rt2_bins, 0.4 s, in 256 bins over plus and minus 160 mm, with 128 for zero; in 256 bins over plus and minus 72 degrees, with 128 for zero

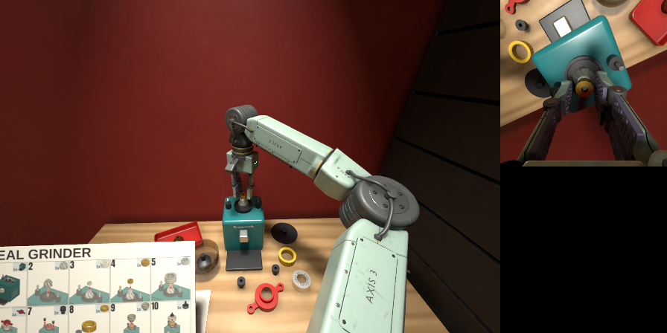R 703 213 214, 0 0 -100, 11 99 0, 30. Base. Camera 242 30 578, 83 29 -47, 33 -94 0

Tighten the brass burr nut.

0 128 128 128 128 128 181 222 128 128 128
